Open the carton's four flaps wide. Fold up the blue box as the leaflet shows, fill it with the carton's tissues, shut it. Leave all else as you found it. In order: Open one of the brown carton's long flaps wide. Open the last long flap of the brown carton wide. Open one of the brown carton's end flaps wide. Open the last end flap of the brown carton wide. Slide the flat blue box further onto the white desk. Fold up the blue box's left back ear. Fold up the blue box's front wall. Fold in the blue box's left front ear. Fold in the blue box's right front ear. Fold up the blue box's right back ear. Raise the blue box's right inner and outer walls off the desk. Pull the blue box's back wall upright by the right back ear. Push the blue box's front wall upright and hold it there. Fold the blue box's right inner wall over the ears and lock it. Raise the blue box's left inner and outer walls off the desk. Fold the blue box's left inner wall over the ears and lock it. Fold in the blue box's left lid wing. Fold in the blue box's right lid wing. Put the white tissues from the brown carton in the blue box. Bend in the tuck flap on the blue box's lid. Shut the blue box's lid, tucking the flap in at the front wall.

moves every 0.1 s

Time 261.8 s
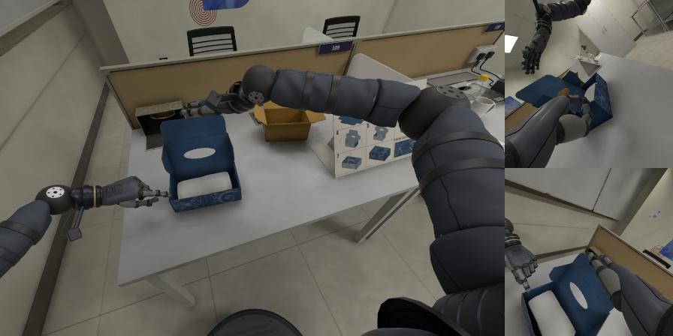C547 R471587364472596496429482569029t558603574i527643597m504651604r483640602l460618589e579549328 L421637340532590529416541466000t533422594i529390621m505460564r490462559l478463554e376592244 E488548

R497509512m500502498r500505495
R495514519
R495515521
R496516518
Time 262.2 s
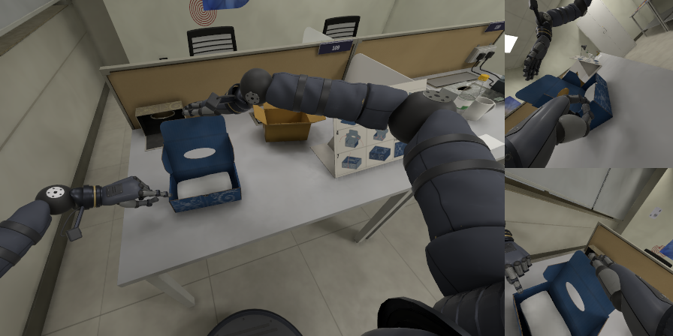C547 R469592371472596496429482569029t555604575i527643596m505653602r482645597l460623585e576552329 L421637340532590529416541466000t533422594i529390621m505460564r490462559l478463554e376592244 E488548

R497517510
R500517503501500500500
R501513498502500501500
R502508494504500501500
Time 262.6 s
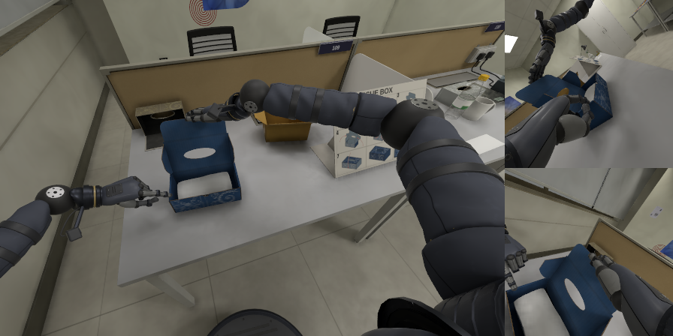C547 R468598373472596497429481568029t555604575i527643596m505653602r482645597l460623585e575555330 L421637340532590529416541466000t533422594i529390621m505460564r490462559l478463554e376592244 E488548

R503506490507500501500e511501497
R503506487510500502500i500499501
R504507483513500503500i500499502
R504510481514500503500i500499502 Li500507502
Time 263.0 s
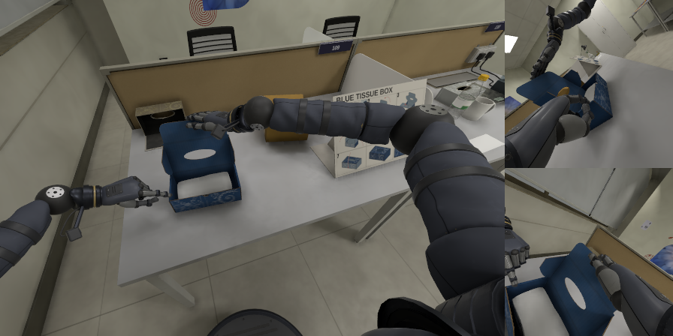C547 R470600368468594511430469565030t555604575i527645594m505653602r482645597l460623585e581558328 L421637340533590529416541466000t533422594i529390621m505460564r490462559l478463554e376592244 E488548

R504513481515500503500
R504516482515500503500i500497504
R504520483515500503500i501496505
R504525484515500503500
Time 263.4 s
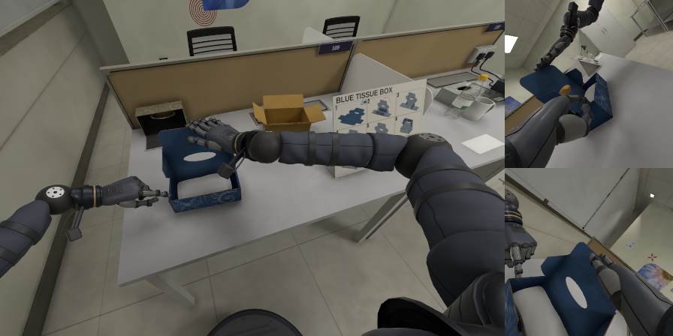C547 R471604361463587533433450555032t555604575i527648591m504654601r482645597l460623584e586572323 L421637340532590529416541466000t533422594i529391621m505460564r490462559l478463554e376592244 E488548

R503530487515500503500i501495507 Li500506503
R503535490514500502500r500499501l500499502e504541480
R502537495513501501500i500494508m500498503r500498502e502538479
R501532497511501501500i500495507e500533480 Li500505502
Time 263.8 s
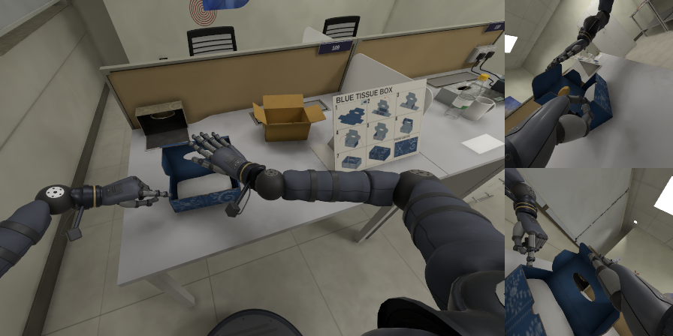C547 R472615357458574552436435541030t555604575i528645595m504654602r482645597l460624584e589590314 L421637340532590529416541466000t533422594i529390622m505460564r490462559l478463554e376592244 E488548

R500527497507500501500i499494506m500500501e499525484
R501524498503500500500m500500499r500501500l500499501 Li500505502
R500520500i499498501m500499500 Li501505501
R500515501i499500499l500501499
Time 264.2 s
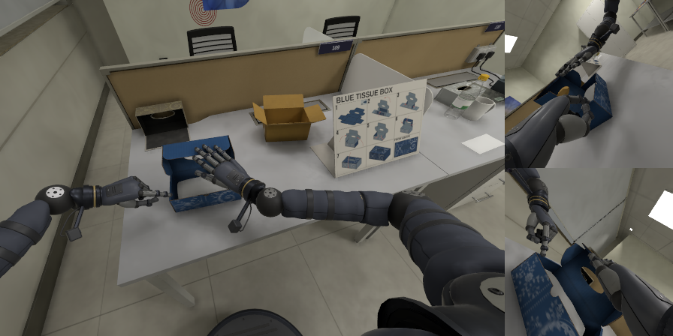C547 R473625355457570557437432536026t555604575i527638603m504653602r482645597l460622586e588599308 L421637340532590529416541466000t533422594i529389621m505460564r490462559l478463554e376592244 E488548

R500510501i499501498r500500499l500500499
R500507501i500502497r500501498 Li500508502
Ri500502496r500500499
R500496500i500505494m500499502r500499501
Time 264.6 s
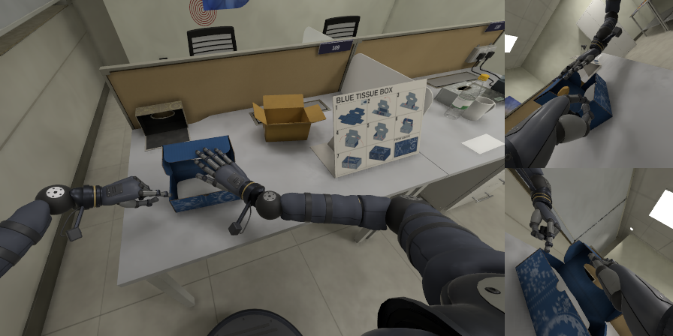C547 R473628356457570557437432536027t555604575i526637604m504654600r482646596l460623585e588600307 L421637340532590529416541466000t533422594i529390621m505460564r490462559l478463554e376592244 E488548

R501484498m500499502 Li500508503
R500475498498502500500i501505495 Li500508503
R500474499494505499500i501504495l500500501
R499474500490507499500e494479518
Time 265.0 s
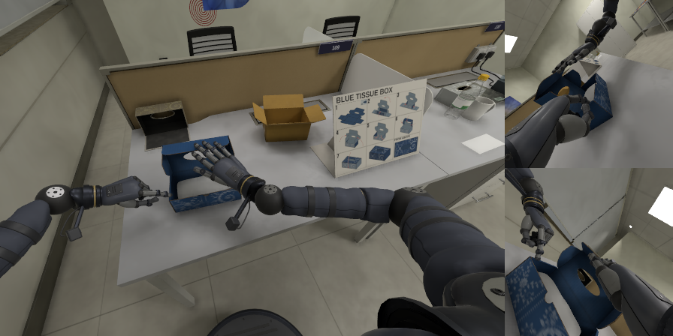C547 R473619355459572556438433541028t555604575i527640602m504654601r482645597l460623585e588595311 L421637340532590529416541466000t533422594i529390621m505460564r490462559l478463554e376592244 E488548

R499473500488508499500m500498502
R499473500488508499500i499504494
R498475499489508499500i500504495m500500501
R498477499490507499500m500501499
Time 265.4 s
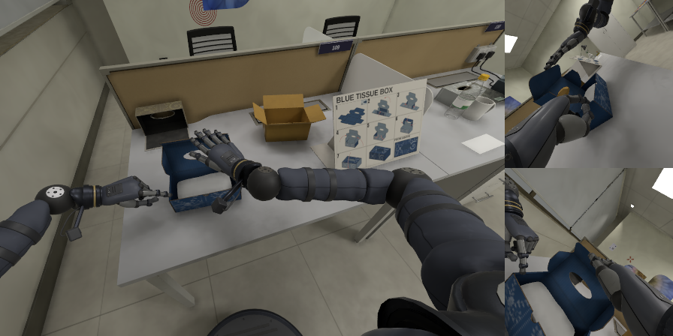C547 R473608354466582547443443559028t555604575i526641601m504653603r482645598l460623585e584587318 L421636340532590529416541466000t533422594i529390621m505460564r490462559l478463554e375592244 E488548

R499482500492505499500
R499488500495503499500
hold
R500499500499501500500
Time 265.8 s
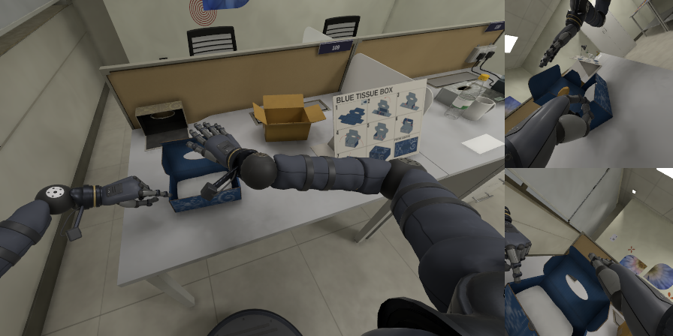C547 R473603353470586542445449566028t555604575i526641600m504653602r482645598l460623586e581584321 L421636340532590529416541466000t533422594i529390621m505460564r490462559l478463554e376592244 E488548

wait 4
Li499507503
hold
hold
hold
Ri500501499 Li500506502
Rt511492504i499496504m500498502
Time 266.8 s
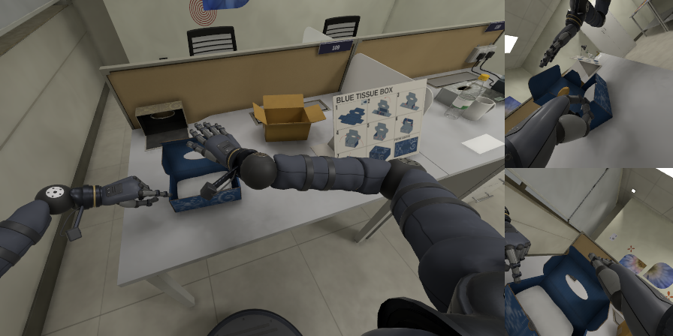C547 R473603353470586541446449567028t556604575i526641600m504653602r482645598l460623586e581584321 L421636340533590529416541466000t533422594i528390622m505460564r490462559l478463554e376592244 E488548

Rt523467520i497485513m500487511r501495506l501499501
Rt514438538i496474520m500470520r502485514l503494506
Rt479416544i496473517m499470517r504479516l507490510
Rt441416529i498483510m500472511r504476515l509489511 Li501506502
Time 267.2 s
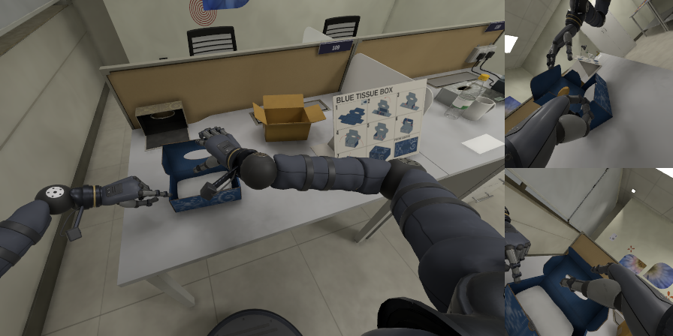C547 R473602353470586542446449567073t561528621i522611622m504622622r486626613l466615594e581584321 L421637340532590529416541466000t533422594i528390622m505460564r490462559l478463554e376592244 E488548

Rt450450512i499490505m500483505r502484509l508486511
Rt473473498i499495502m500486503r501485506l505491507
Rt488490497m500488501l502496503
Rm500489500l501499501
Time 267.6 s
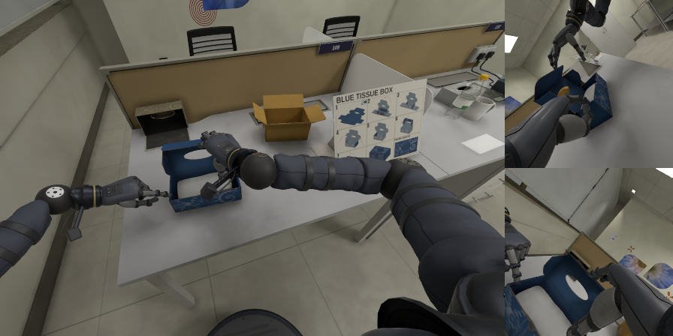C547 R473602353470586542446449567096t518489623i521604625m504606625r487608621l472605602e581584321 L421637340532590529416541466000t533422594i529389621m505460564r490462559l478463554e376592244 E488548

hold
hold
Ri499501500
Rm500500501 Li500507502
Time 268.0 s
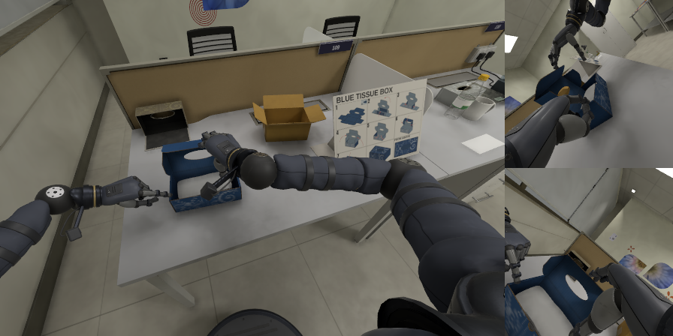C547 R473602353470586542446449567096t515488623i521604625m504601625r487607621l472604602e581584321 L421637340532590529416541466000t533422594i529389621m505460564r490462559l478463554e376592244 E488548

R500499504499501500500t500513501i500492500m500498500r500492500l500495503e499495502
R499496510499503500500t500517502i501488501m500499500r500488500l500491505
R498492516498505499500t500515501i501497501m500501500r500488500l500491504
R498488521497508499500t500512500i500507500r500488500l501491504
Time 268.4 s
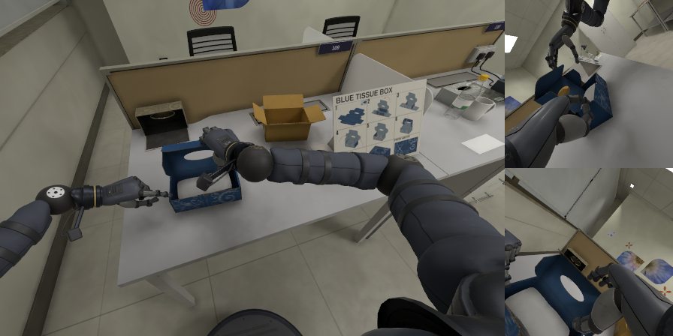C547 R472600358473587541450451571080t515505625i521598626m504601625r487594622l472594607e579582322 L421637340532590529416541466000t533422594i529390621m505460564r490462559l478463554e376592244 E488548

R498485526497509499500t500504500i500496500m500497500r500496500l500498501 Li500507502
R498485528497510499500t500505500i500489500m500494500r500499500l500499500
R498485528497510499500i500501499m500498500r500497500l500496501e483486510
R498485527497510499500i500499499m500493500r500495500l500494501
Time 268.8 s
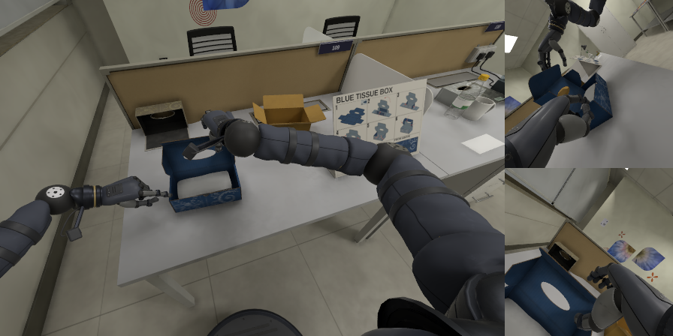C547 R472594370480589540460455580070t515511625i521595626m504597626r487589622l472590609e572577326 L421636340532590529416541466000t533422594i529390621m505460564r490462559l478463554e376592244 E488548

R498485528497510498500i500491499m500488500r500495500l500494501
R498485528497510498500i500490500r500495500 Li500508502
R498485527497510499500t500504500i500499500m499500500r500501500l500503500
R498485527497509499500t501517497i500495500m500498499r500499500l500501500
